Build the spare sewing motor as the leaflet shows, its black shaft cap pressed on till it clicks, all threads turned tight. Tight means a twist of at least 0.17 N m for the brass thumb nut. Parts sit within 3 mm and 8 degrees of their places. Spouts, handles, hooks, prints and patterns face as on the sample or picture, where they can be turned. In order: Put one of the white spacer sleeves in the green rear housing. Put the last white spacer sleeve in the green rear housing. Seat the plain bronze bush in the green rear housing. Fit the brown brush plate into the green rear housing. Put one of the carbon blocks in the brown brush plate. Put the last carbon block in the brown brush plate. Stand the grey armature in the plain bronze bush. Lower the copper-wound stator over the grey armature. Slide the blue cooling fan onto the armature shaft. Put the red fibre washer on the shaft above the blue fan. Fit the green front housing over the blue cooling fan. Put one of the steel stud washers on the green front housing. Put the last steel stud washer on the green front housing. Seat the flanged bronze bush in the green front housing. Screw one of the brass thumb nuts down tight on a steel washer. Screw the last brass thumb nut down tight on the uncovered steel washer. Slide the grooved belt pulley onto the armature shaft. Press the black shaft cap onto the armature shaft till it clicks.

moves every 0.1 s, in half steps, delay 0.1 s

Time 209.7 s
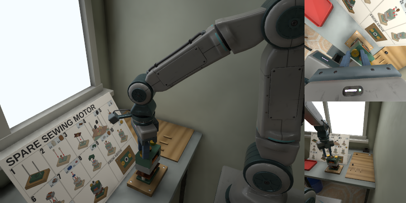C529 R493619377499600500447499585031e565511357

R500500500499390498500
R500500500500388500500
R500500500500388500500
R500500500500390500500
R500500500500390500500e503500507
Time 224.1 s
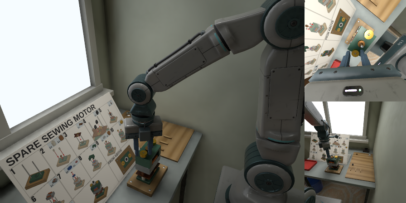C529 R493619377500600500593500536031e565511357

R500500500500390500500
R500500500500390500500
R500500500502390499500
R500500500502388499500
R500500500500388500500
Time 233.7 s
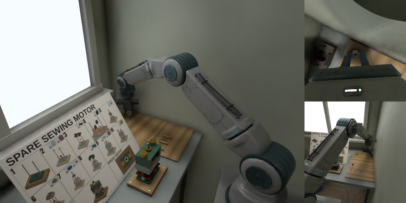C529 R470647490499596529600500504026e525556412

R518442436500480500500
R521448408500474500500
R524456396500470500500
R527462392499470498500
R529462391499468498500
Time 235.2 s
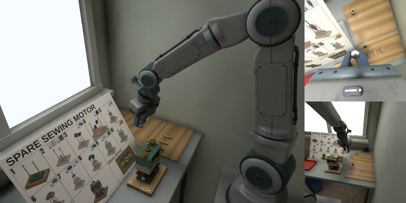C529 R490615411478595521567500574026e567511362

R526462389499470498500
R526464393497470499500
R522468410498474501500
R517476429498480501500
R508486459498488501500
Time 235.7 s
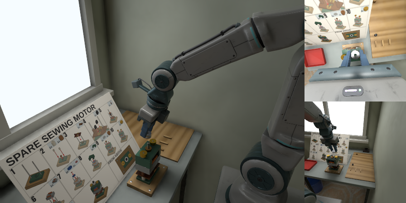C529 R496607387474595515548499588026e582510345

hold
hold
hold
R498512501
R498524501
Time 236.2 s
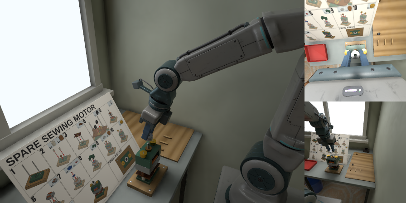C529 R496607385473595514546500589026e583510345

R498528501
R500522500
R502526499
R501534502
R501534502
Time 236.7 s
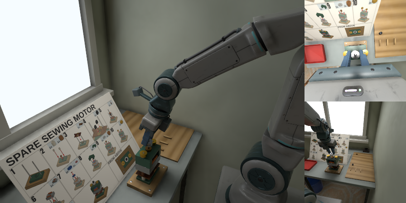C529 R496613385473595514547500589026e580510347

R500536500
R500528500
R500516500499500498500
hold
hold
R500506500
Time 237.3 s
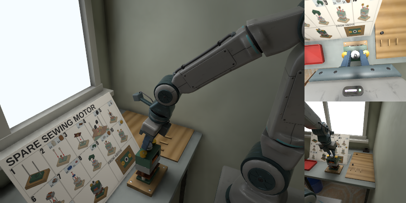C529 R496617385473595514546500589026e578510349

R500502500499500498510
R500502500499500498508
hold
hold
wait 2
R500478500
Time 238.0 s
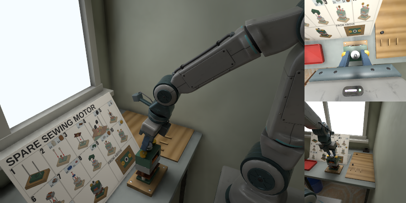C529 R496617385474596514546500589034e578510349

R501456506
R501448532498500494500
R502462565494500487492
R501504587491500484500
R501546593491500484500
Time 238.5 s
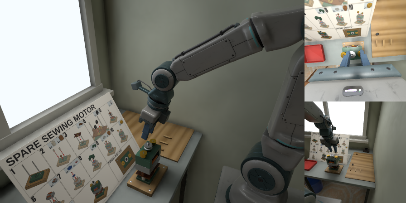C529 R496608393479597511546500589026e576510352

R501574589493500483500
R502584584494500485500
R503586582494500487500e430528596
R503586582494500487500
R500586576493500488500
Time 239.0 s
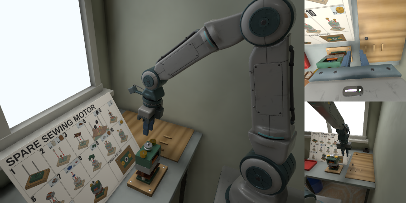C529 R497625413491599505546500589026e560514371

R500584565494500487500
R502570545
R501552523498500496500
R501526508
hold
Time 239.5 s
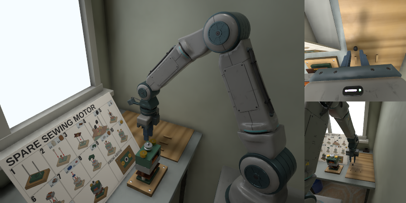C529 R497644427500600500546500589026e548524389

hold
hold
hold
R502512499
R502524499
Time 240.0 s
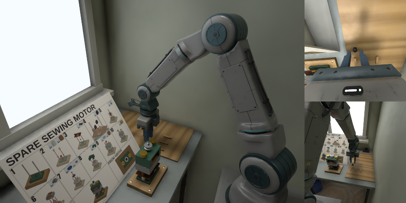C529 R497646428499600500546500589026e547524390

R500528500
R500524500
R502522499
R500520500
hold
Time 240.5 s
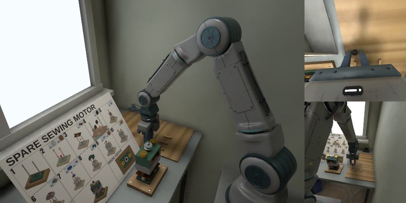C529 R497652428500600500546500589026e544527393

R500504500
hold
R500500500500500500474
hold
hold
hold
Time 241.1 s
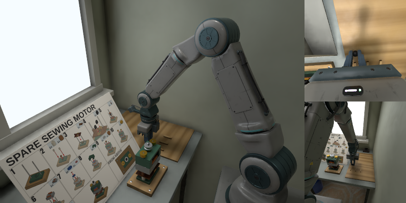C529 R497653428499600500546500589015e544527393

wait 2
R502480499
R501456497
R500428491
R499414478
R499410452
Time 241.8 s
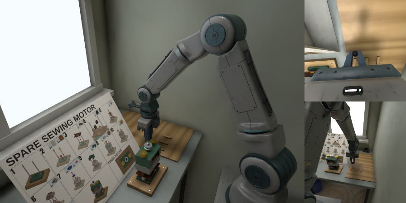C529 R497643427499600500546500589015e549522386

R501416428
R500420415
R499422413
R502424414
R501428412
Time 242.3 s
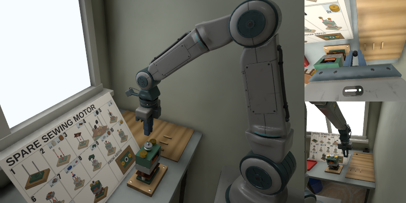C529 R497621408499600500546500589015e561513367

R500438409
R500450409
R500468424
R500486445
R501498473
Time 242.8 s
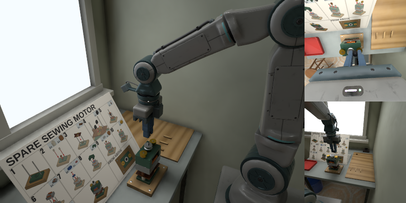C529 R497608386500600500546500589015e571510355

R500500491
hold
hold
R498512501
R500522500
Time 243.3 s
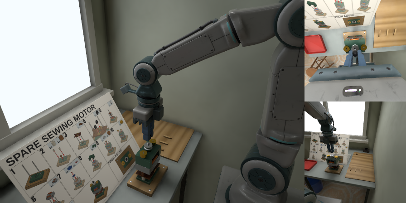C529 R497609384500600500546500589015e571510355

R500526500
R500520500
R500520500
R500522500
R500522500
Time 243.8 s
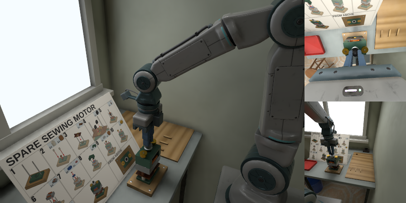C529 R497614384500600500546500589015e569511357

R500520500
R500522500
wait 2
R500512500
R500504500
R500496500
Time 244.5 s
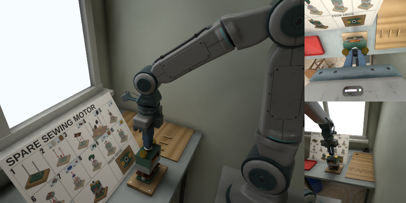C529 R497615384499600500546500589015e568511357

R500490500
hold
R500492500
hold
hold
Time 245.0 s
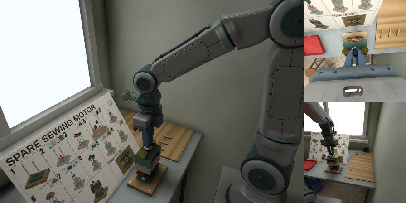C529 R497614384500600500546500589015e568511357

R500502500
R500506500500500500510
R500506500500500500507
hold
hold
hold
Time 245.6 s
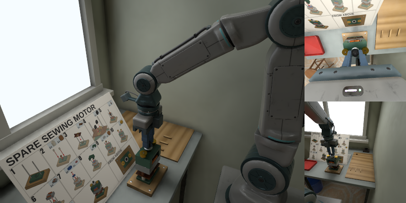C529 R497615384500600500546500589022e568511357

hold
R500484500
R502466499
R511440495
R522426490
R538424481
R548434475
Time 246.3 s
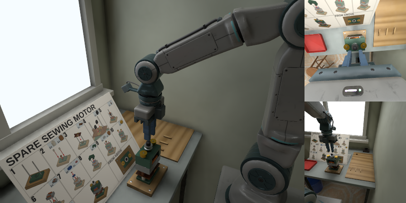C529 R499605383500600500546500589022e574510352

R544450476
R532466484
R515484494
hold
R500500500
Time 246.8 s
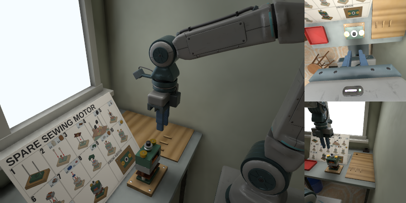C529 R508593379499600500546500589022e586510343

hold
hold
hold
hold
hold
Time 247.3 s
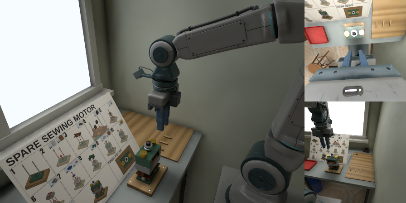C529 R508593378500600500546500589022e586510343

hold
hold
hold
hold
hold
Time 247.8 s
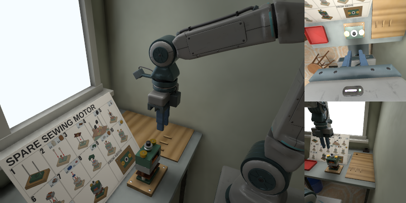C529 R508593378500600500546500589022e586510343

done
